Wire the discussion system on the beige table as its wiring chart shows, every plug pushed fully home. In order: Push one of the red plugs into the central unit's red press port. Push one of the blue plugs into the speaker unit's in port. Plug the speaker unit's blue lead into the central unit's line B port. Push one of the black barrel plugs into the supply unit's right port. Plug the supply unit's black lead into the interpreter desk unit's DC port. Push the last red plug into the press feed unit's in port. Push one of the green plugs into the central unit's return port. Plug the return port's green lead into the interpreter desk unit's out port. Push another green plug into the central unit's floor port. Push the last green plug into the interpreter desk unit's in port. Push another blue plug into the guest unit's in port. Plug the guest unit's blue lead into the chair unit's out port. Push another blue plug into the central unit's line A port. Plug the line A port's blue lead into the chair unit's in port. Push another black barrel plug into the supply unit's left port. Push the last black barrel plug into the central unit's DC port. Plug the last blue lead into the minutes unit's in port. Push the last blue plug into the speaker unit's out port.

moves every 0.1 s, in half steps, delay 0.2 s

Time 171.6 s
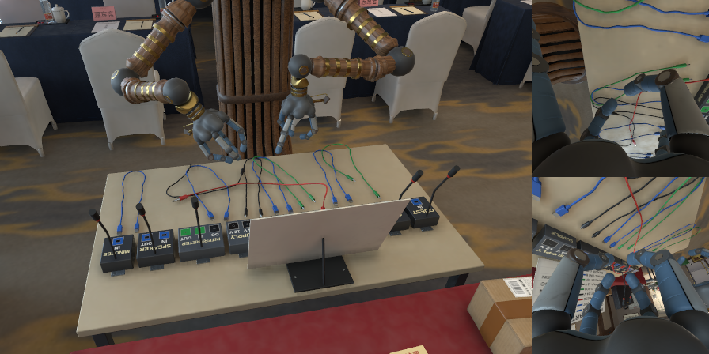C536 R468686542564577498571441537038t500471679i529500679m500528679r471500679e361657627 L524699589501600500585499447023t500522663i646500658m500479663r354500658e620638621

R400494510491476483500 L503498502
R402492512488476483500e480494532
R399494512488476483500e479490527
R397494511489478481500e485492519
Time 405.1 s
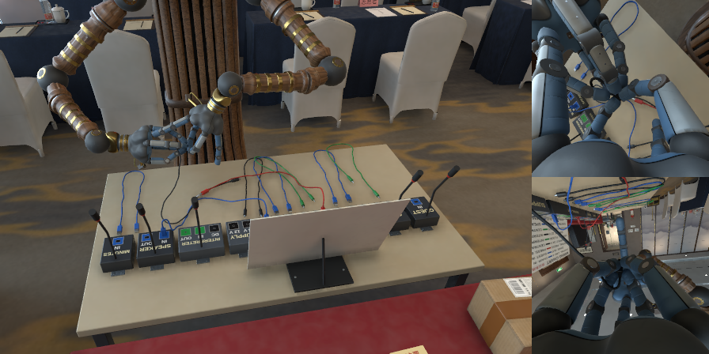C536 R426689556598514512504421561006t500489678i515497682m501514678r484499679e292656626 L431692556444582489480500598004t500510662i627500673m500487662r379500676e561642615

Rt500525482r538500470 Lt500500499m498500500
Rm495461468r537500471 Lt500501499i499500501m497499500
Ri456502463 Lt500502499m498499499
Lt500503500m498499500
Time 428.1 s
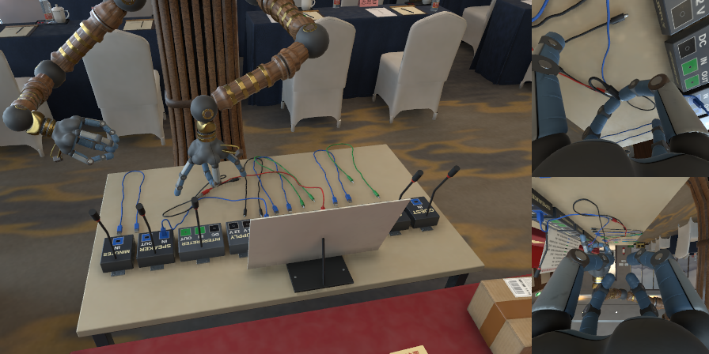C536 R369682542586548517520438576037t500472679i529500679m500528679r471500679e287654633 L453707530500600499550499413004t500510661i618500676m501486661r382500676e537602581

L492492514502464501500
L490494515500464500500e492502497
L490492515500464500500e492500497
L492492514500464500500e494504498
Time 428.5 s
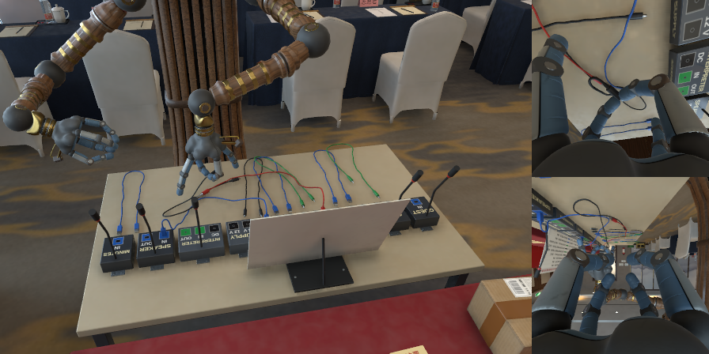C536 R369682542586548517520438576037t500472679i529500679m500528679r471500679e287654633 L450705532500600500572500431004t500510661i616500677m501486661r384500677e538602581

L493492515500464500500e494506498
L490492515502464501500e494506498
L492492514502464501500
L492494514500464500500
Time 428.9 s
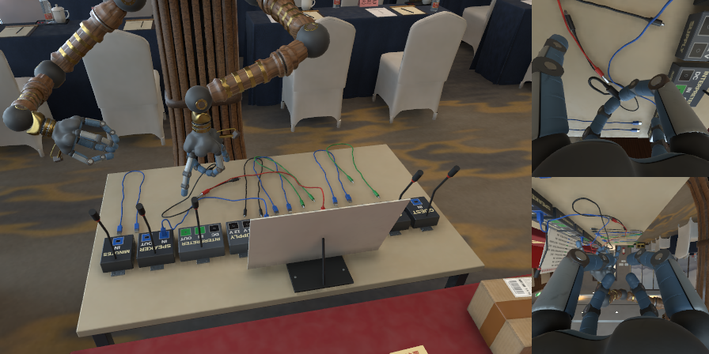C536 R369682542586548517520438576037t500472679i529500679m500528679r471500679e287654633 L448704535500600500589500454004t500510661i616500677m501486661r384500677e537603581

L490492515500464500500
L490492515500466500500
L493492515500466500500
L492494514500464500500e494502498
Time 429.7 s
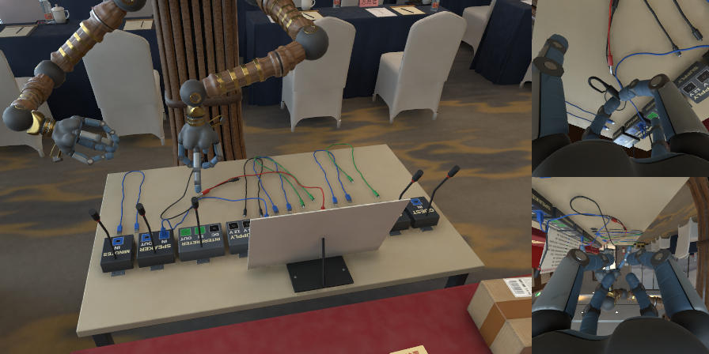C536 R369682542586548517520438576037t500472679i529500679m500528679r471500679e287654633 L444701540500600500600500505004t500510661i616500677m501486661r384500677e537604581

L493494515500464503500e497506500
L493494515499466507500
L493492515499468512500
L494492513499466514500
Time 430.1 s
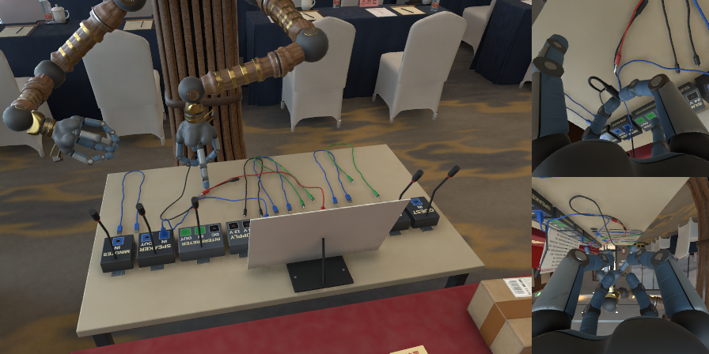C536 R369682542586548517520438576037t500472679i529500679m500528679r471500679e287653633 L441700544498600500593502536004t500510661i616500677m501486661r384500677e538607582

L494494513500466516500
L494494513500468516500
L492494514500468516500e524526521
L493492515503468515500e522522520
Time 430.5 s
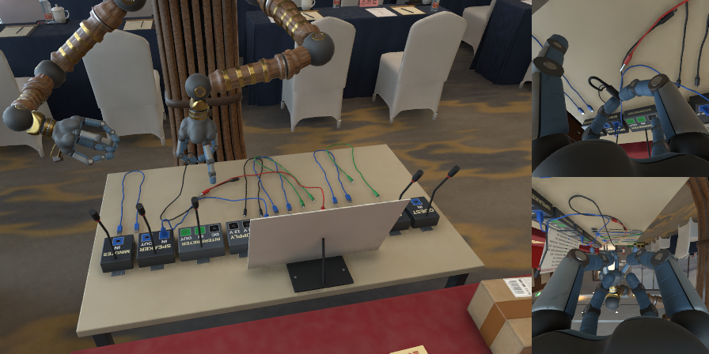C536 R369682542586548517520438576037t500472679i529500679m500528679r471500679e287653633 L440698546487599497580512559004t500510661i616500677m501486661r384500677e544613587

L496494515503468515500e523528523
L494494513505468517500e523532526
L494494513505468517500e522534527
L493494515505468517500e519534528
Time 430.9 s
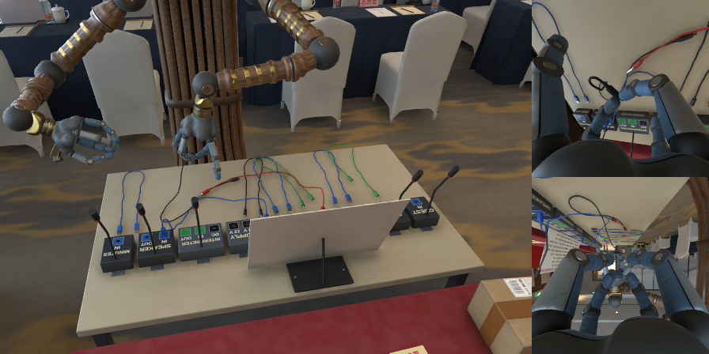C536 R369682542586548517520438576037t500472679i529500679m500528679r471500679e287654633 L437697549477597496561518577004t500510661i616500677m501486661r384500677e550618592

L493494515508468516500
L493494515509468517500
L494494513508468516500
L494494513508470516500
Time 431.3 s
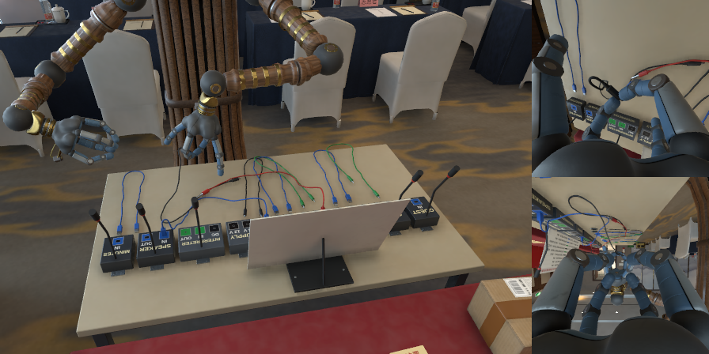C536 R369682542586548517520438576037t500472679i529500679m500528679r471500679e287654633 L435696551466594494537519591004t500510661i616500677m501486661r384500677e554626599

R508498503500500497500e499498494 L493494515509470517500
R539504513501500488500e516518500 L494494513512470517500
R572510521505500481500e538544507 L494494513512470517500
R587512525505500478500e548556510 L493494515512470517500
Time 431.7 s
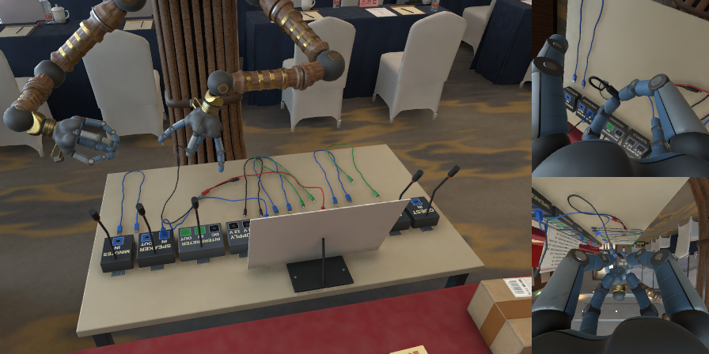C536 R370682543587546517518437576037t500472679i529500679m500528679r471500679e287653633 L433695554458590492515516598004t500510661i616500677m501486661r384500677e557633604

R589510527504500475500e551556512 L494494513514472518500
R589510527504500475500e554556512 L493494515514472518500
R589510527504500475500e558554513 L494496513512474517500
R589512527504500475500e561552513 L495498509507484511500
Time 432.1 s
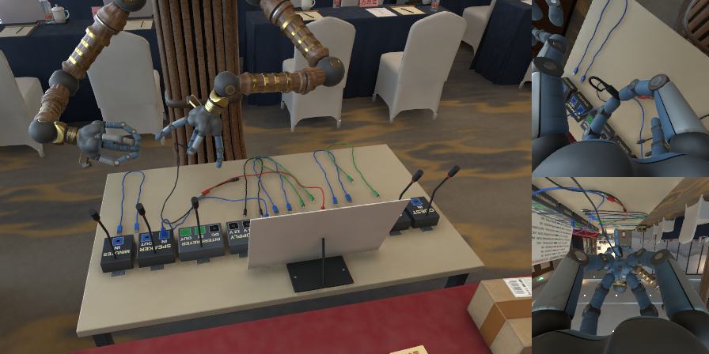C536 R392684548594527519505432573037t500472679i529500679m500528679r471500679e299667636 L431693556447584490487504599004t500510661i616500677m501486661r384500677e559644615

R583510524505500478500e558546513
R550506514503500487500
L502498501
hold
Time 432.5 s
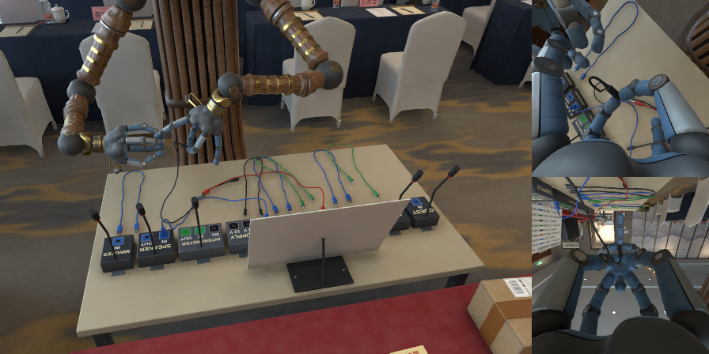C536 R408686553597512520494430571037t500472679i529500679m500528679r471500679e311677639 L430693557444582488480500598004t500510661i616500677m501486661r384500677e559648618

hold
R500498503
hold
hold
L503500502
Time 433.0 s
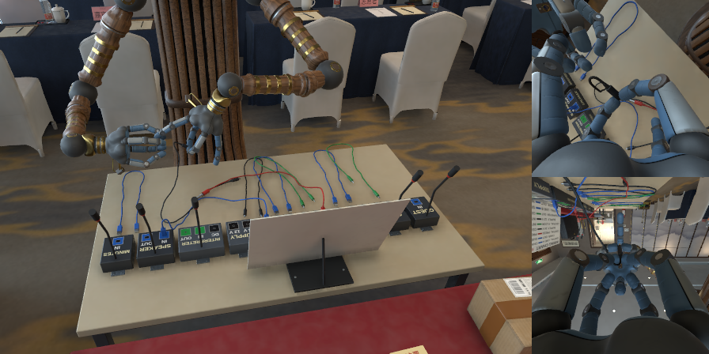C536 R408686553597512520494430571037t500472679i529500679m500528679r471500679e311677639 L430693557444582488480500598004t500510661i616500677m501486661r384500677e559647618

hold
hold
hold
R508494509510508503500t500495500i505500500m500505500r495500500
R514492514522516505500
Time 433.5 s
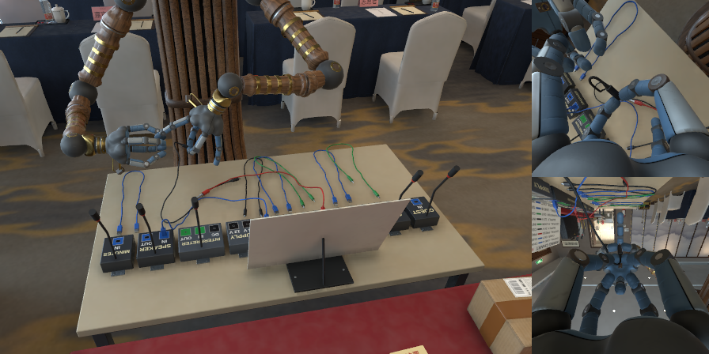C536 R408686553597512520494430571037t500472679i529500679m500528679r471500679e311677639 L431693557444582488480500598004t500510661i616500677m501486661r384500677e559648618

R518490516523518506500t500496500r496500500
R518492516522516505500e491498531
R522494515523516503500e477486523
R524496511520514503500e466476511
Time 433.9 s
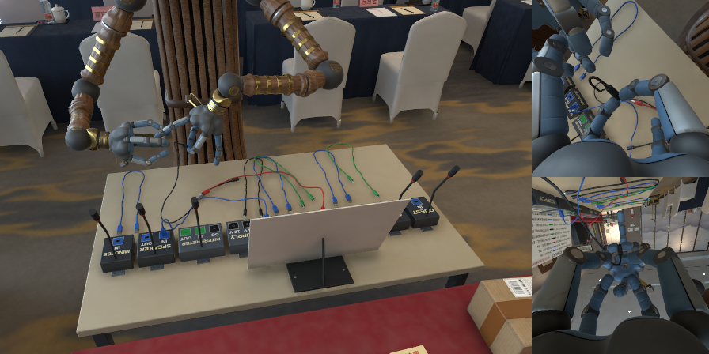C536 R411684555599513511504420560046t500467679i534500679m500533679r466500679e311678646 L431693557444582488480500598004t500510661i616500677m501486661r384500677e559648618

R528500510512508501500e467474494
R531504506e475480480
R536504506e492492478
R538506504t500503500i498500500m500497500r503500500
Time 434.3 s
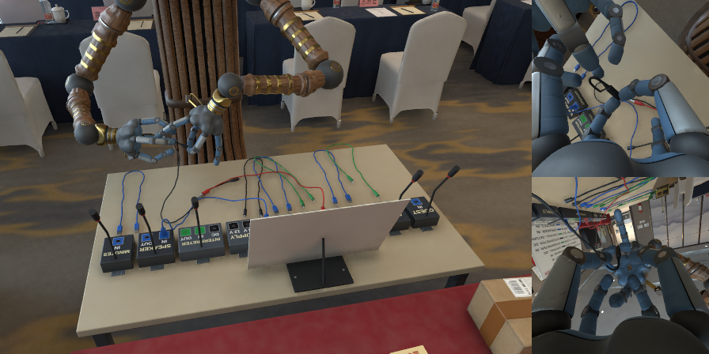C536 R418685556599514504510413549047t500467679i534500679m500533679r466500679e303673648 L431693557444582488480500598004t500510661i616500677m501486661r384500677e559648618

R527506501t500505500i495500500m500495500r505500500
R516506502t500504500m500496500
R512506501t500502499i496500499m500496498r504500498
R510508500t500506497i491500496m500490495r510500495
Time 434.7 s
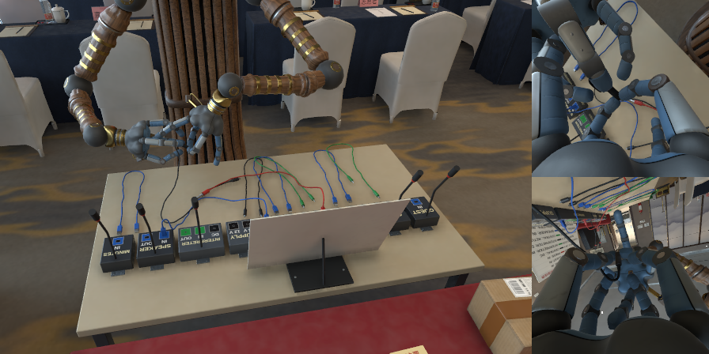C536 R423686556599514505510413549040t500470679i531500679m500530679r469500679e304673646 L431693557444582488480500598004t500510661i616500677m501486661r384500677e559648618

R510508500t500500501i499500500m499500500r501500500
R509506502t500499501m500503502r498500502
R506504502
Rt500499500
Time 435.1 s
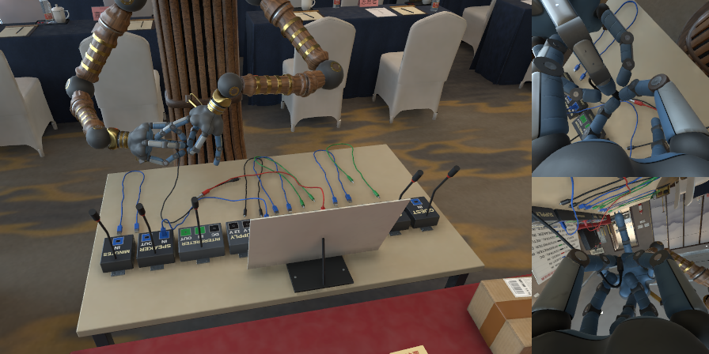C536 R426688556599513504510414549035t500472679i527500678m500527678r474500678e306675645 L431693557444582488480500598004t500510661i616500677m501486661r384500677e559647618

Ri503500501r499500500
Rt500502500i500500501m500497500r503500500
Rt500508500i494500501m500492500r508500500
Rt500511500i490500501m500488500r512500500
Rt500512500i488500500m500487500r512500500
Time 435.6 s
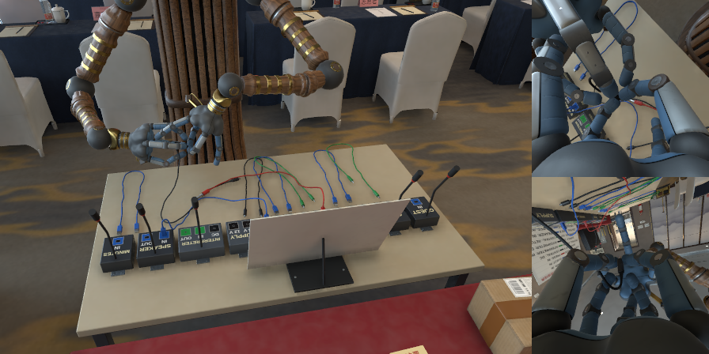C536 R426689556599514504510414549032t500474679i526500679m500526679r475500679e306675645 L431693557444582488480501598004t500510661i616500677m501486661r384500677e559647618

Rt500503500i495501499m500497499r502500499
Rt500508496i487501493m500487493r513500493
Rt500514491i479501486m500477485r523500485
Rt500521487i472500480m500469479r530500479
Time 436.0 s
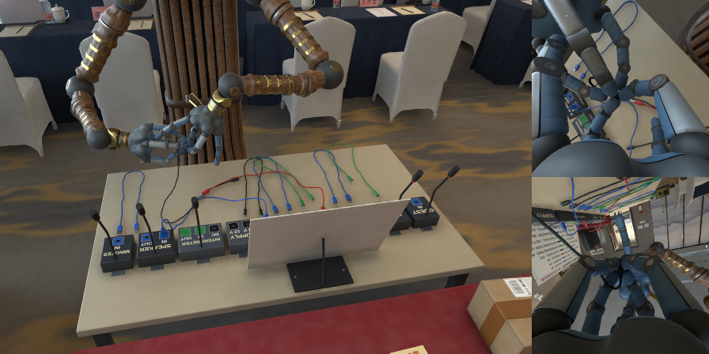C536 R426689556599514505510414549011t500485678i515500677m500516678r485500678e306675645 L431693557444582488480500598004t500510661i616500677m501486661r384500677e559647618

Rt500522485i470500478m499469477r531500477
Rt500522485i469500477m499468476r531501477
Rr532501476
Rt500523484i468500476m499467475r533501475
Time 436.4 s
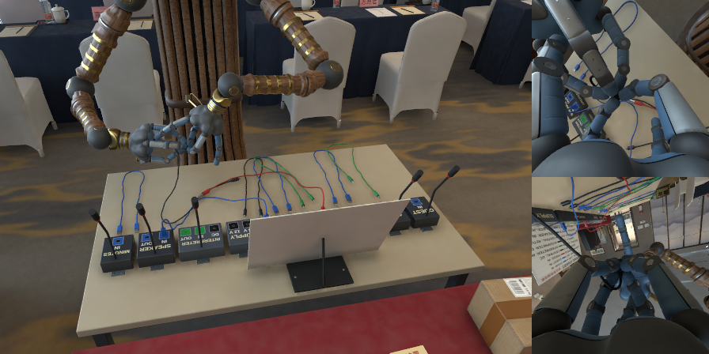C536 R426689556599514504510414549007t500487677i513500676m501513677r488500676e306675645 L431693557444582488480501598004t500510661i616500677m501486661r384500677e559647618

Ri467500475m499466474
Rt500523483m498466473r534501474
Rt500524483i466500474m498465473
Rm498465472r535501473
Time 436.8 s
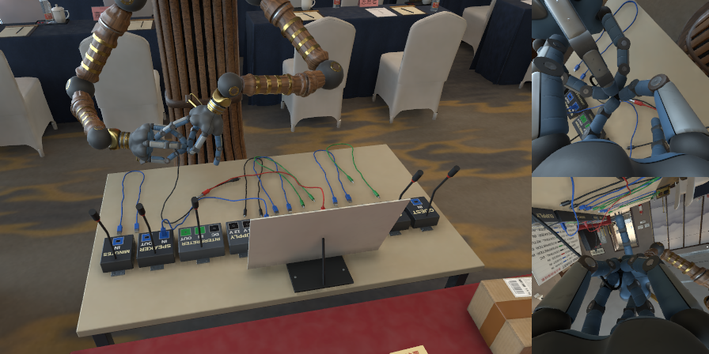C536 R426689556599514504510414549006t500487677i513500676m501513677r488500676e306675645 L431693557444582488480501598004t500510661i616500677m501486661r384500677e559647618

hold
hold
hold
Lt500490492m499518486r501500500
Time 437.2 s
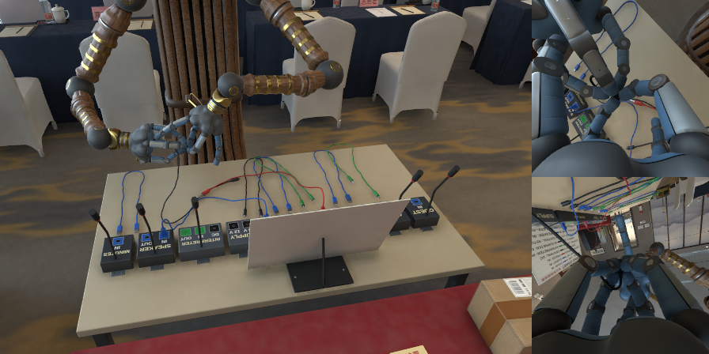C536 R426689556599514504510414549006t500487677i513500676m501513677r488500676e306675645 L431693557444582488480501598004t500510661i616500677m501486661r384500677e559647618

Lt500497498m500506497r501500500
Lt500501500m500499500r499500500
Lr499500500
Lt500501499m500499499
Lt500502499m500498499
